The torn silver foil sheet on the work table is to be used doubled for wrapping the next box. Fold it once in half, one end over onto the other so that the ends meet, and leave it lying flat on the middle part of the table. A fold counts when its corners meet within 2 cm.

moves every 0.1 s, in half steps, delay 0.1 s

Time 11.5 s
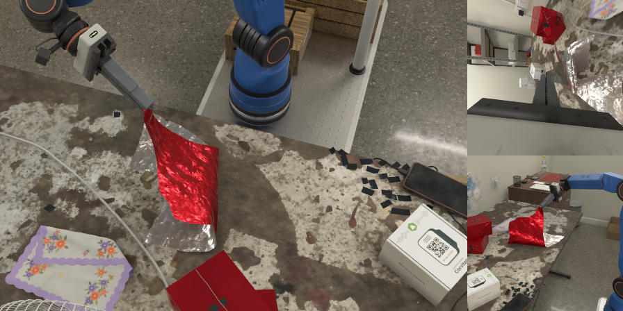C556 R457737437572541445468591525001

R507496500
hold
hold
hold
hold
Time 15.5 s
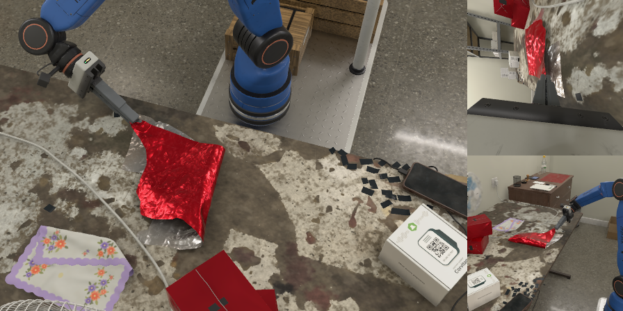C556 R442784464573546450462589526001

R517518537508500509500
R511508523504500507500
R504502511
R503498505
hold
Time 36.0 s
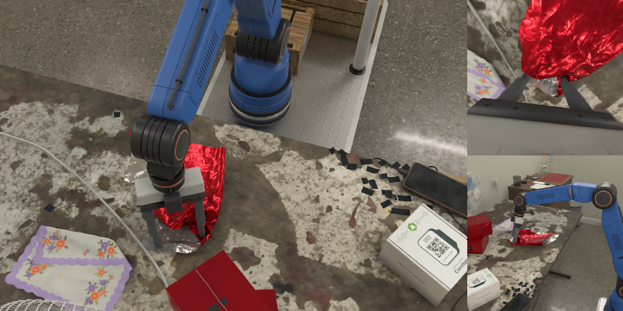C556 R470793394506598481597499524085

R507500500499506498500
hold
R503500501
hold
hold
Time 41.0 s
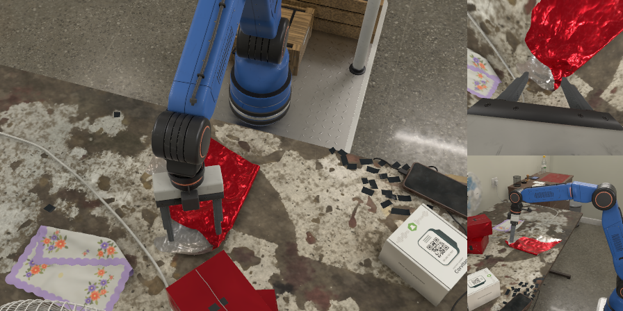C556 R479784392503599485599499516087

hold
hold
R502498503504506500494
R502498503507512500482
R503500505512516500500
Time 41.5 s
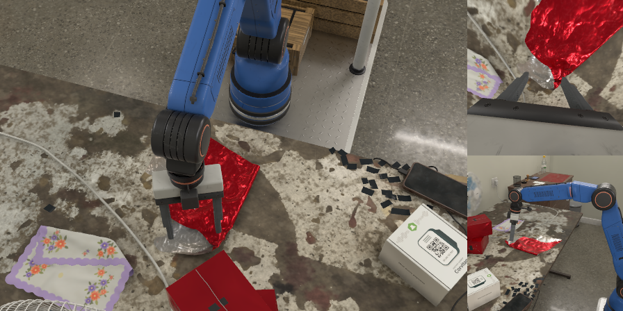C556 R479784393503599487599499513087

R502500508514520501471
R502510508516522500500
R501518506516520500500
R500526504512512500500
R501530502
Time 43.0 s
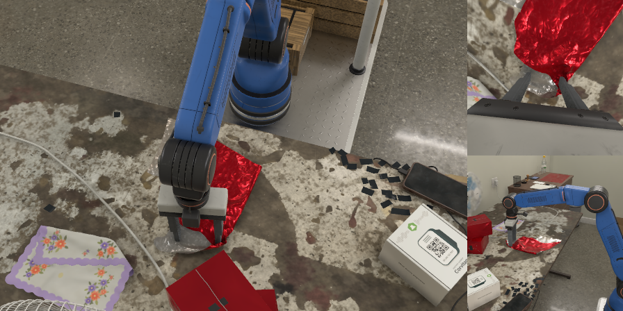C556 R480794394501600500600499491075

hold
hold
hold
hold
hold
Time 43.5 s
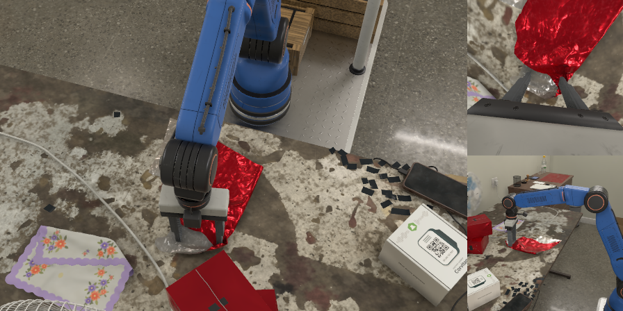C556 R481794394501600500600499491075

R503494501
R501482502
R499464503
R499454503
R501468506500492500500
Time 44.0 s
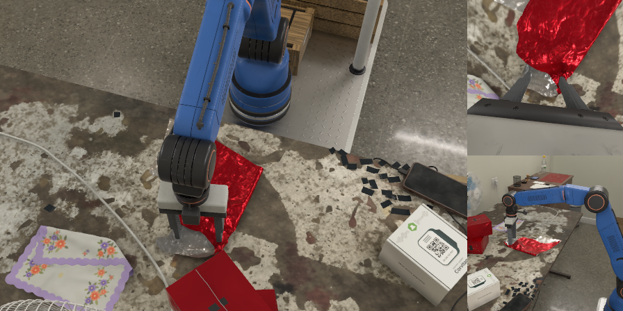C556 R481789394502600500600498491076

R503486510500480500500
R504494511500474500500
R504496511500472500500
R504496511500472500500
R505496513500472500500
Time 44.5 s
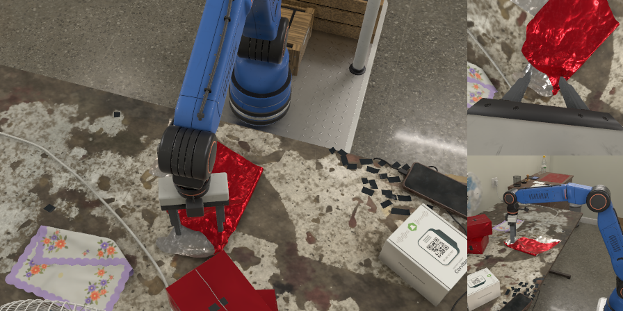C556 R481787396502600501599498511076

R505494513500474500500
R504494511498476501500
R501496506498484501500
R502496503
hold
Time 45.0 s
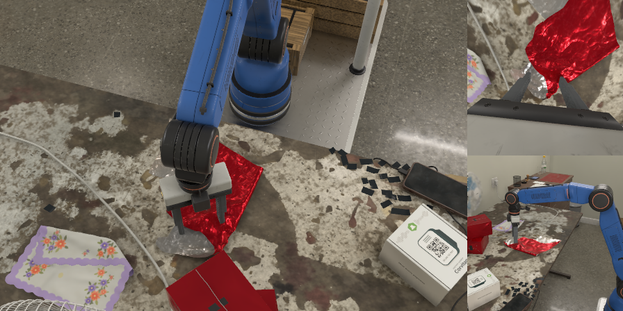C556 R482786398502600500595498531076

hold
R500514500
R500530500
R501530502
R501516502
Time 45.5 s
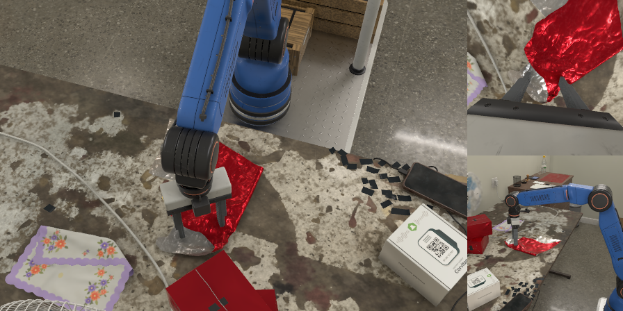C556 R482791398502600501595498531076

R501512502
R501510502500500500497
R503504501500500500496
R503502501500500500510
R504502500502504499505
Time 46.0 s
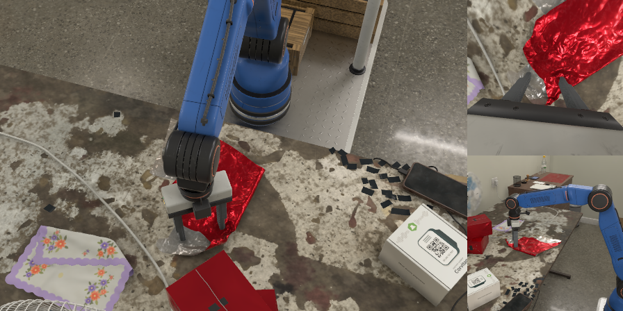C556 R482794398501600500595499531076

R509502499502508499512
R512502500499508498500
R509502499499506498500
R507502500501504497500
hold
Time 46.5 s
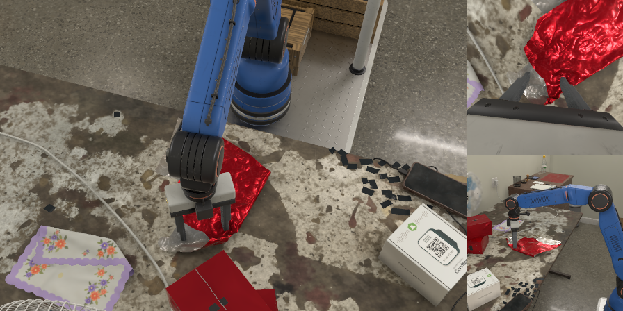C556 R483794398501600500597499525086

hold
hold
hold
hold
hold
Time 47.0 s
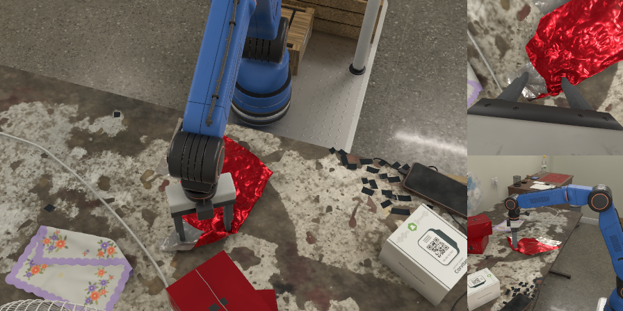C556 R484794398501600501597499525088

hold
hold
R498502501501498497493
R495502503501494497490
R492502502501492497490
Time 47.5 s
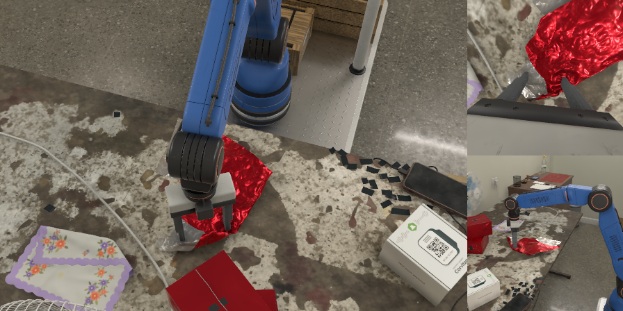C556 R483794398501600501596499526087

R494502501499492498490
hold
R501502502501498497497
hold
hold
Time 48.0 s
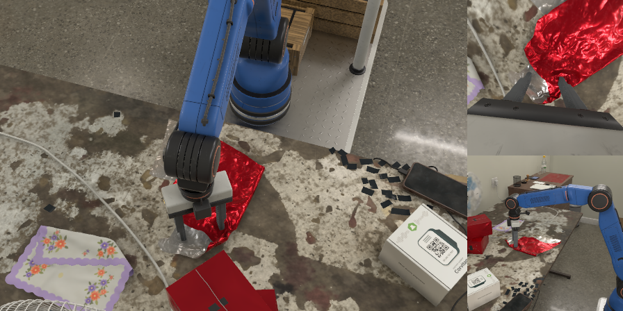C556 R482794398501600501595499531072

hold
hold
hold
R501502502502500499503
hold
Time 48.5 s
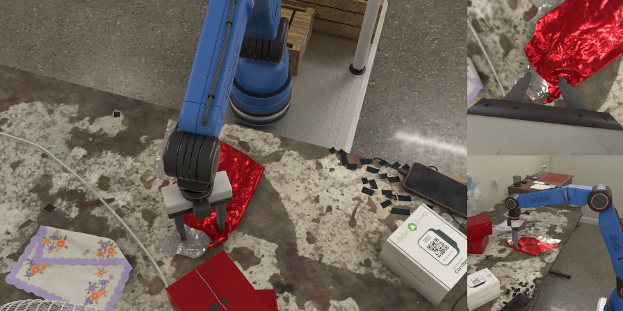C556 R482794398501600501595499531072

hold
hold
hold
R501502502499500498497
hold
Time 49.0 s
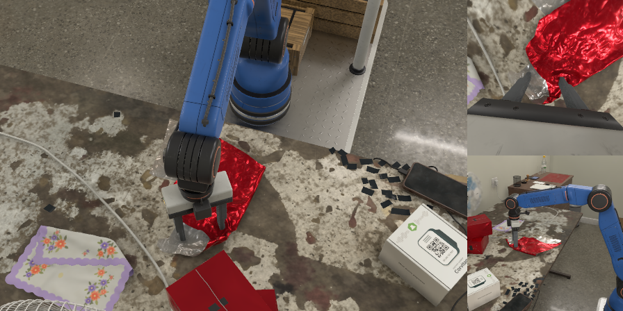C556 R482794398501600501595499531075

hold
R503502501501500497509
hold
hold
hold
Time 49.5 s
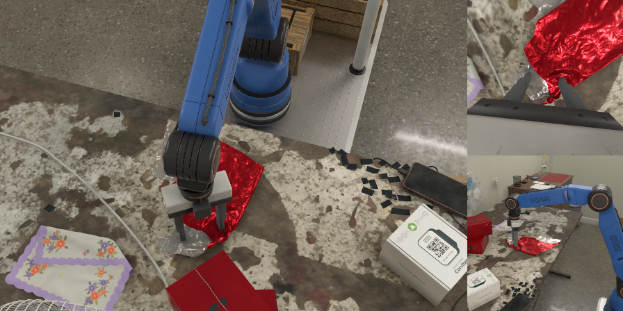C556 R482794398501600500595499531074

hold
hold
hold
hold
R501490502
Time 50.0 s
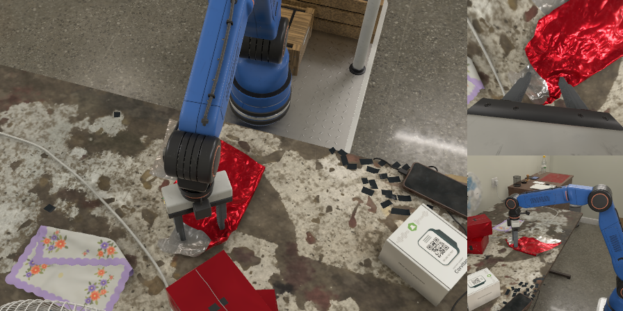C556 R482794398501600500595499531074

R501476502
R498454504
R492442507500498500504
R478456513500488500500
R466480517500476500508
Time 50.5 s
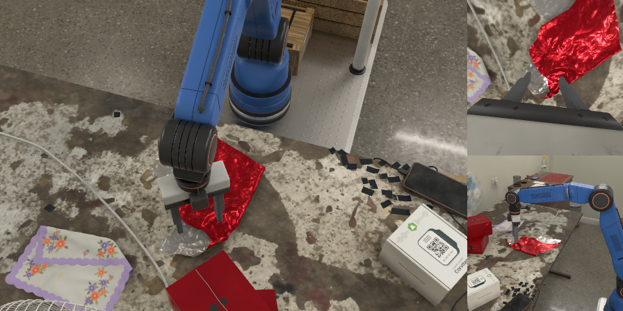C556 R480785399502600500595498533074

R468494516500470500500
R478496513501466502513
R482498508499464503500
R483498507499464503504
R486498508500466500500
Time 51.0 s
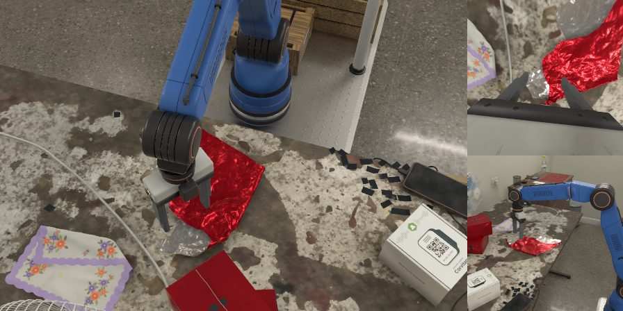C556 R473784402501600501580499560091

R490498506500466500505
R489496504499466503500
R489496504499464503504
R491498505500464500500
R491498505500466500504
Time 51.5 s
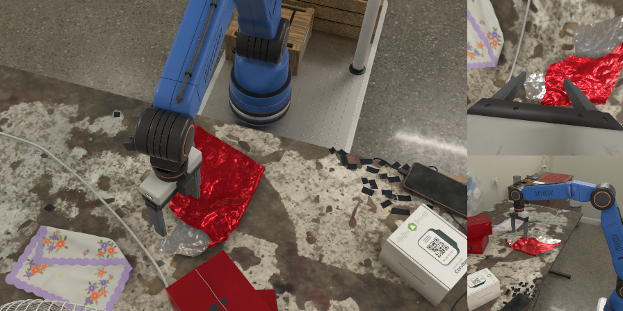C556 R469784404500600501556499583100

R490498503498466501500
R490498503498466501505
R491498505501466502500
R491496505501466502500
R493496504500472500500
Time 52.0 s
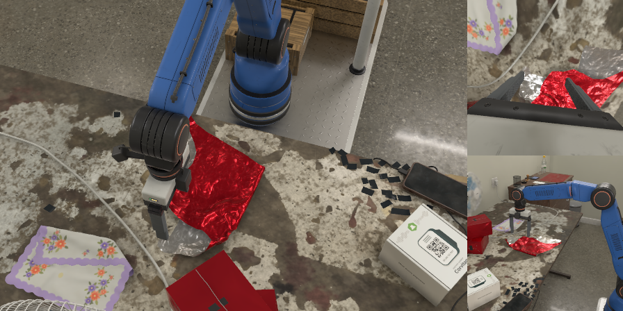C556 R467785405500600501527499596109

R497496502498480501500
R501498502498490501500
R501496502500498500503
R501496502
hold
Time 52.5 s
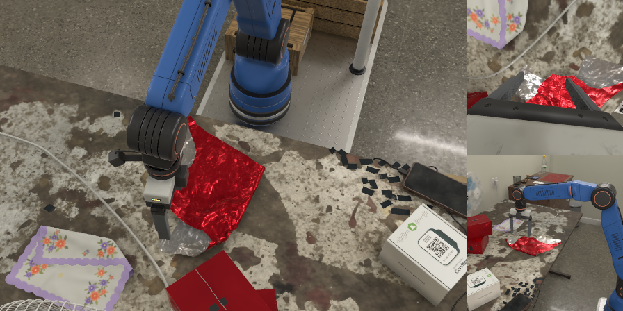C556 R466785405500600500514500599109

hold
R501496502500500500503
hold
hold
hold
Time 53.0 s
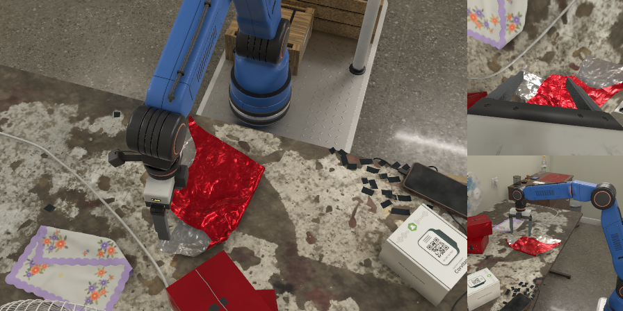C556 R466785405500600500515500599112

R508506502500492500500
R512518505500486500497
R509526504500490500500
R504526502
R501520502
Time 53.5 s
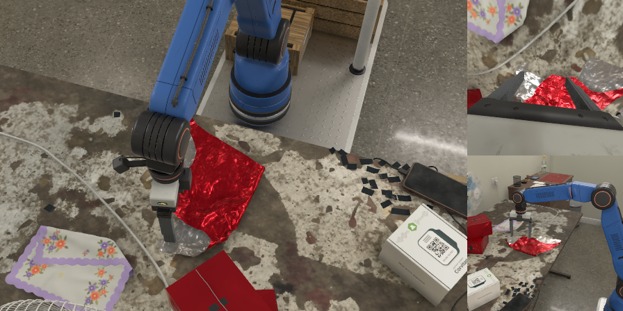C556 R467790405500600500508500600109

R501514502
R502510499
R502508499498500501495
R502502499
R501502495500500500490
